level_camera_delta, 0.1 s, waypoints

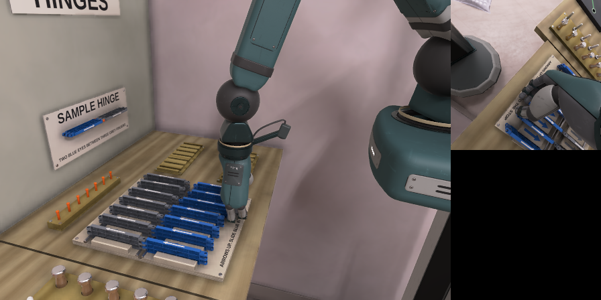R 51 368 537, 16 80 58, -21 60 -77, 17, tips 15 31 124, 24 63 125, 6 63 125. Base. Camera 414, 2 41 91, 100 -4 0

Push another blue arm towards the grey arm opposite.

R490500502500499500501t500500500i500500500m500500500 B500500500
